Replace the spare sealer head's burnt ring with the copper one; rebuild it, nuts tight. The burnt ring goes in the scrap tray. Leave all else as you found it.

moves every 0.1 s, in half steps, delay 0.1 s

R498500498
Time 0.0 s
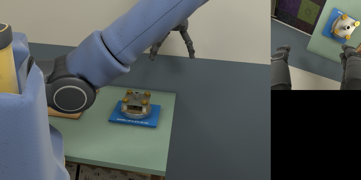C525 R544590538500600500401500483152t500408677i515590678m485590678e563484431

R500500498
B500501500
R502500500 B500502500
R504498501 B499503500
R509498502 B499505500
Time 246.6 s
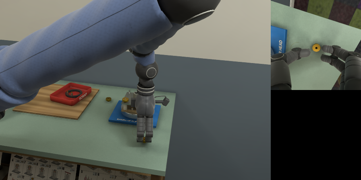C525 R514646462500600497502497400029t500474659i515525660m485525660e521506369

R500526500t500506500i500495500m500495500
R498516498i500495500m500495500
R498508498t500503500i500495500m500495500
Rt500502500i500496500m500496500
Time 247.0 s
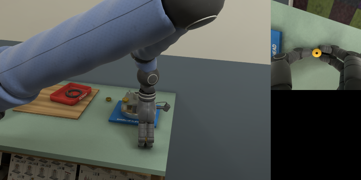C525 R515651462500600497502497400019t500479659i515520660m485520660e523509372

Rt500499499i500499499m500499499
Rt500503497i500496497m500496497
Rt500508495i500493496m500493496
R498498500t500510495i500492496m500492496
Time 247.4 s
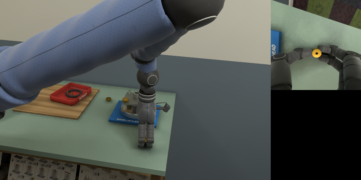C525 R515652462500600497502497400016t500479657i515518659m485518659e523509371

R498484500t500510496i500491497m500492497
R498464502
R498440513m500492497
R498420529500502500500i500491496
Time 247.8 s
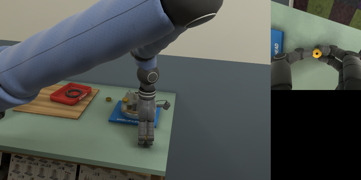C525 R515648462500600497502497400013t500481657i515517659m485516659e522507370

R499412557500504500500
R498416584500506500500
R498434604500508500500t500508496i500492496m500493497
R498454613500510500500t500508497
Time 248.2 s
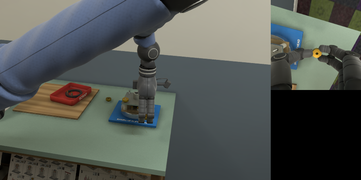C525 R514630474500600498500498400013t500481657i515517660m485516659e520502375

R498478604500508500500t500507497i500492497e527522597
R499496586500506500500
R497508558500504500500i500493497m500494498
R496512533t500507497
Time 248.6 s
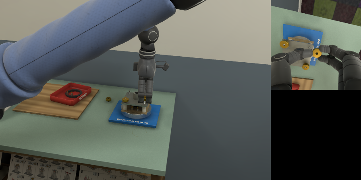C525 R515624495500600497494497400013t500481657i515517660m485516659e524504394

R499510515
Rt500506497i500494497
Rm500495497
hold
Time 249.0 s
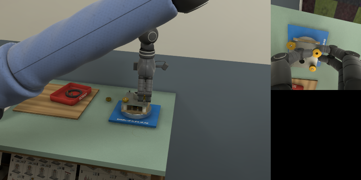C525 R515626500500600497493497400013t500481658i515517660m485516660e526506399

Rt500506498m500495498
R498504498
R498508500
R500510500
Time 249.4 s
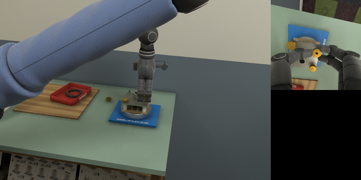C525 R515626500500600497493497400013t500481658i515517660m485516660e526507399

R500510498
R498510498t500505497i500495497
R498510498m500496498
R498512498
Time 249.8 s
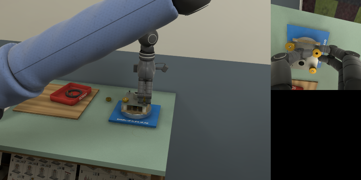C525 R515628500500600497493497400014t500481658i515517660m485516660e526508399

R498512498t500506497
R498508498i500494497m500495497
hold
R498500500
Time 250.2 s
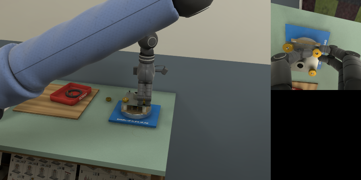C525 R515631500500600497493497400014t500481658i515517660m485516660e527509400

Rt500507497i500493497m500494498
hold
R500500500500504500500m500494497
R500500500500514500500
R500500498500528500500
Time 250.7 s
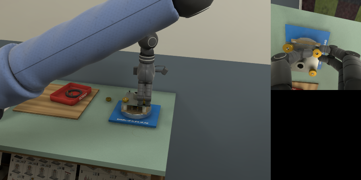C525 R515631500500600497491497400013t500481658i515517660m485517660e527509400

R500500498500544500500
R500502500500558500500e491484506
R500500500500564500500e487476505
R500500498500562500500
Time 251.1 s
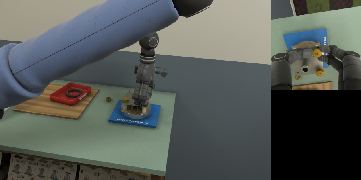C525 R515631500499600497457497410013t500481658i515517660m485517660e527508400

R500500498500554500500
R500500498500542500500
R500500498500528500500
R500500498500514500500t500503499i500496499m500497499
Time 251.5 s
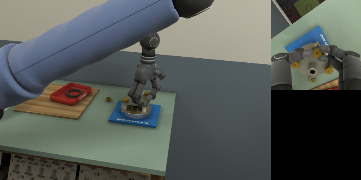C525 R515631500498600498427497432013t500481658i515517660m485517660e527509399

R498498498500506500500t500501500i500499500m500499500
R498494498500498500500t500499500i500501500m500501500
R495490495502492498500t500498500i500503500m500503500
R490484492502488498500t500497499i500504499m500504499
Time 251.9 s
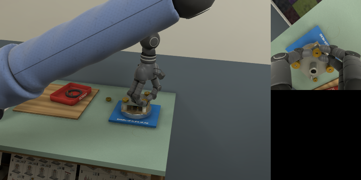C525 R515630500498600498425497433016t500479659i515518660m485518660e527509398

R485478487504484497500t500493500i500507499m500508499
R482482483504484497500t500485501i500514500m500515500
R484488479502488500500t500480508i500521513m500521513
R488492470500492500500t500476517i500521518m500520518
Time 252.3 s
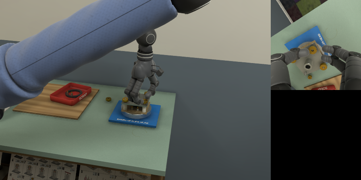C525 R512626497500600500433500426040t500467660i515529661m485529660e525506394

R494496448t500487515
R492500438t500497507i500506506m500506506
R481500447t500504502
R467502470t500508499
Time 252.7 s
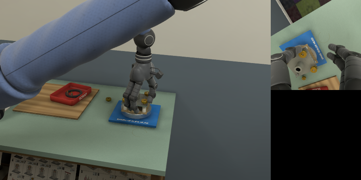C525 R511625487501600500434501424079t500446677i515548678m485547677e523503385

R457502498t500508498
R458502525t500506498
R467502547
R486502552t500498500
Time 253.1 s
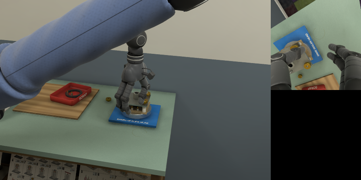C525 R503625487501600500434500425069t500457675i515548678m485548678e523503385

R509502545t500495501
R528502527t500492502
R539502502t500490502
R542502475t500490502
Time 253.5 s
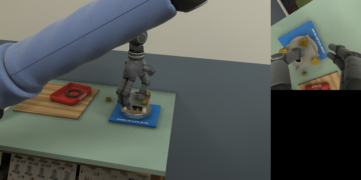C525 R505625496500600500435500424070t500456675i515548678m485548678e525505393

R533504451
R513502442
R488500451t500506500
R470500473t500508500
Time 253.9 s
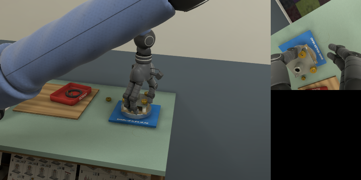C525 R511626486500600500435500424082t500444677i515548678m485548678e523503385

R457502498t500508500
R456502525t500507500
R461502549
R484502554t500498501
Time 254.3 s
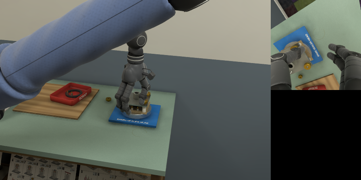C525 R503626487501600500434500425069t500457676i515548678m485548678e523503385

R509502547t500494501
R528502527t500492501
R539502500t500491500
R542500473t500492500
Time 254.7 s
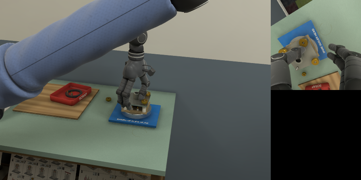C525 R505626496500600500435500424072t500453677i515548678m485548678e525505394

R533500453
R511500445t500503500
R488500451t500506500
R470500471t500508500
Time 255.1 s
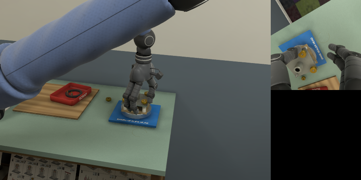C525 R511626487500600500435500424082t500443677i515548678m485548678e523503385

R457502498t500509500
R456502525t500507500
R463502548t500503500
R486502554
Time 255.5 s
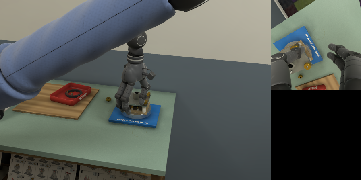C525 R503625487501600500434500425069t500456676i515548678m485548678e523503385

R507502547t500495501
R526502527t500491501
R539502500t500491501
R540502488t500491500
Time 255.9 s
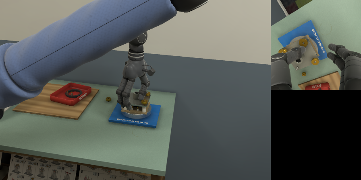C525 R505626496500600500435500424071t500455676i515548678m485548678e525505394

R532502496
R518502507
Rt500502500
Rt500503500
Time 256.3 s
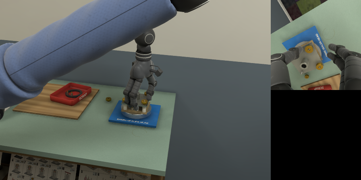C525 R511626495500600500435500424077t500448676i515548678m485548678e524505392

hold
hold
R500500467
R498500439
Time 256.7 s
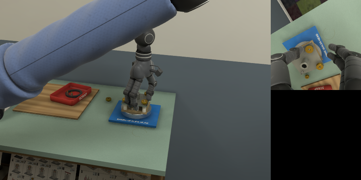C525 R511626495500600500435500424075t500451676i515548678m485548678e524505393

R488498439
R473500456t500505500
R463502487t500506500
R458502512t500505500
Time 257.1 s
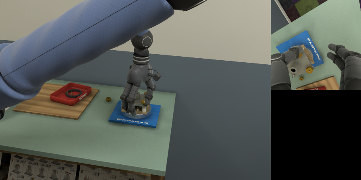C525 R508625484501600500434501425075t500450677i515548678m485548678e522503382

R460502536
R473504550
R496502550t500496500
R518502541t500492501
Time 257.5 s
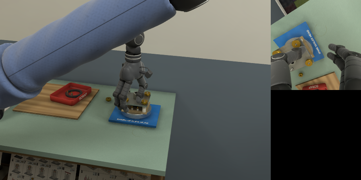C525 R502626491500600500434500425067t500458676i515548678m485548678e524504389

R534500516t500491501
R542502494t500491501
R537500493t500494500
R525502503t500499500
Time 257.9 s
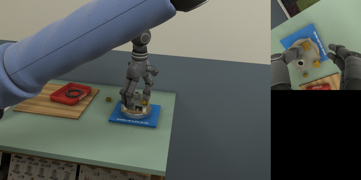C525 R509626494500600500435500424078t500447677i515548678m485548678e524505392

R517500513t500501500
R513498516500498500500t500503500i500496496m500494494
R513498516502490500500t500510491i500488484m500486482
R513500516502480498500t500512488i500487483
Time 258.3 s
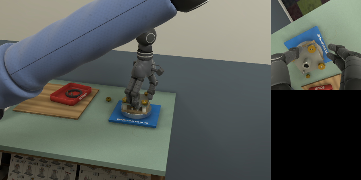C525 R513625497500600500436500423072t500449676i515544675m485543674e525505394

R508502511500468498500t500512485i500489488m500490490
R504506507500456500500t500511489i500490496m500490497
R501512504500448500500i500494499m500489500
R500520500500446500500t500505498i500495500m500495500
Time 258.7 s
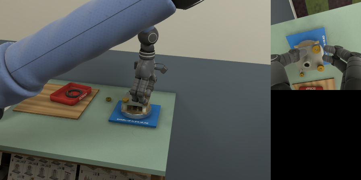C525 R515626500500600500459500409040t500466660i515529660m485528660e524504396

R498522500502448500500t500504500i500495500m500496500
R498518498502454500500t500506500i500495500
R498510498500468498500t500504499i500499499m500498499
R498506500500482498500t500508497i500496498m500494498
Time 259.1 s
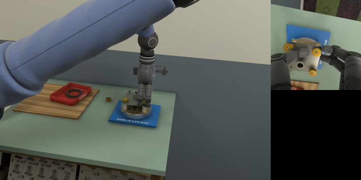C525 R515630500500600500495500400028t500472659i515523660m485522660e524503398

R498504500500492500500t500506500i500493500m500495500
Rt500510501i500490501
R498500498502500500500t500501500i500499500m500499500
Rt500506495i500495496m500493496
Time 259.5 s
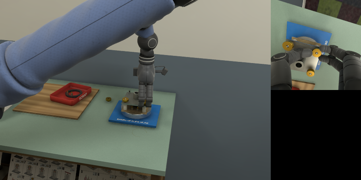C525 R515631500500600500501500400016t500480659i515518661m485519660e524503399

Rt500514490i500489492m500486492
R498500498500502500500t500513492m500488494
R498498498500510500500t500513494i500488495m500488496
R500498498500524500500t500513494
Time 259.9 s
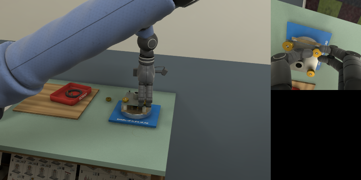C525 R515631500500600500499500400013t500481656i515517658m485515658e524503399

R500498498500546500500t500514493i500488495m500488495
R500500498500564500500i500488494
R500500498500576500500t500516491i500487493m500487493
R500500498500584500500t500518490i500485492m500485492
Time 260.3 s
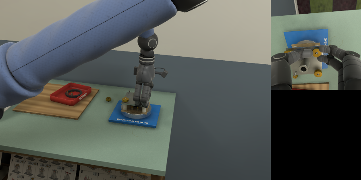C525 R515631500500600500462500408012t500481657i515517659m485515659e525506398

R499500496500586500500t500519488i500484491m500484491
R499500496500586500500
R499500496500584500500t500519489
R499498496500580500500m500484492
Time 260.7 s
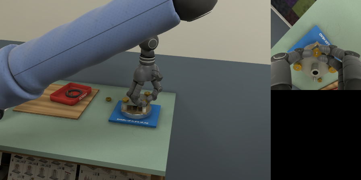C525 R515631500500600500414500449011t500481657i515516659m485515659e528510397

R499498496500568500500
R497500496500554500500
R497500496500538500500e498496500
R497498496500524500500t500514492i500488494m500488494e491484504
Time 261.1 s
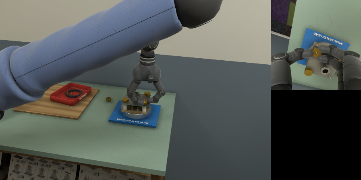C525 R515631500500600500400500494011t500481657i515516659m485514659e529513396

Rt500505497i500496498m500496498
R497496496500500500500t500499500i500501500m500501500
R498496498500486500500t500498500i500502500m500502500
R498498498500468498500t500497500i500503500m500502500
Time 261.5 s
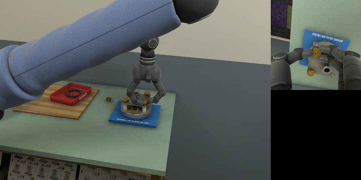C525 R515631499500600500400500499015t500479657i515517659m485516660e528511396

R498500498500442498500t500497499i500504499m500503499
R498500500500418500500t500496500i500505500m500507500
R498500500500406500500t500496501m500507500
R498500500500402500500t500499502i500502501
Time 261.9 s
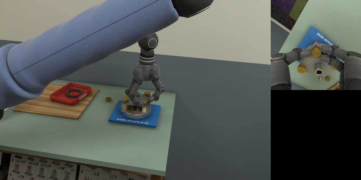C525 R515631500500600500412500453024t500475657i515522659m485521659e527508397

R496500501500402500500m500501501
R496500501502404500500
R498500500502414500500
R498500498500428500500
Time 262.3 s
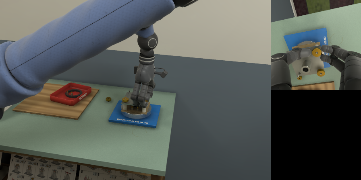C525 R515631500500600500465500406026t500475659i515523660m485524660e524503399

R498500498500448500500
R498500498500466500500t500503500i500498500m500497500
R498502498500484500500t500511500i500490500m500489500
Rt500504498i500497499m500496498
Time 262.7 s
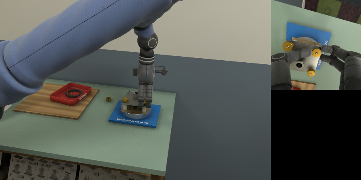C525 R515631500500600500500500400023t500477659i515522660m485522660e522500400

Rt500510494i500492496m500492495
Rt500517489i500487492m500488492
Rt500520487i500484491m500485492
Rt500520488i500483492m500485493
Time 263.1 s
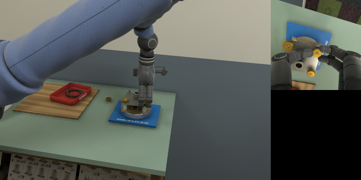C525 R515632500500600500500500400012t500482657i515518658m485516658e522500400

hold
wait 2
R497498496502510500500
R499498496502524500500
R499498496500536500500
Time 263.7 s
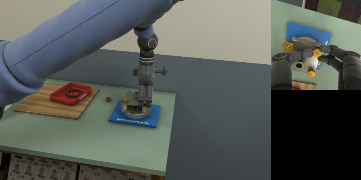C525 R515631500500600500497500400011t500482657i515517659m485516658e522501400

R499498496500544500500
R499498496500548500500
R499498496500548500500
R499498496500548500500
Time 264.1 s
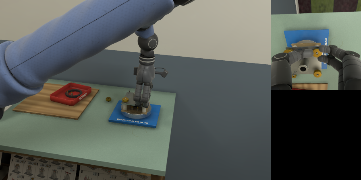C525 R515631500500600500468500405011t500482657i515516659m485516658e523503399

R499498496500546500500
R497498496500536500500
R497498496502526498500
R497498496502520498500
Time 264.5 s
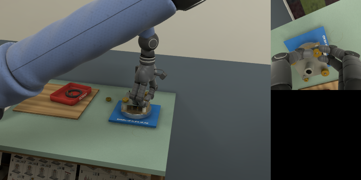C525 R515631500500600500441499419011t500482658i515516659m485516658e525505398

R498500498500496500500
hold
hold
hold
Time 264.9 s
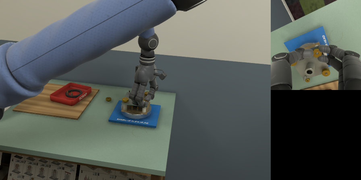C525 R515631500500600500441500420011t500482657i515516659m485516658e525505398

hold
Rt500515491i500488494m500489495
Rt500505497i500496498m500496498
Rt500499500i500501500m500501500
R498500498500502500500t500498500i500502500m500502500
Rt500497500i500503500m500503500
Rt500497500i500504500m500504500
Rt500496500i500505500m500505500
Ri500505501m500504501
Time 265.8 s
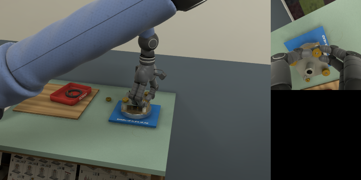C525 R515631500500600500440500420019t500478658i515520659m485520659e525505398

Ri500502501m500502501
Rt500499501
R500498498
R500486498
